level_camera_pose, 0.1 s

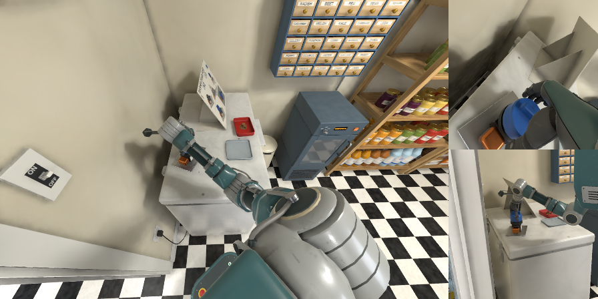R -197 552 486, 2 100 0, -3 0 100, 88, tips 15 -5 124, 21 98 125, 4 98 125, -12 99 121, -28 98 106. Base. Head -40 50. Camera 651, 0 77 64, 100 0 0
R451638372502600500497500600088t500500500i500500500m500500500r500500500l500500500 B500500500 E500500

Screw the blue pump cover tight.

R451638371501600499445501584088t500499500i500499500
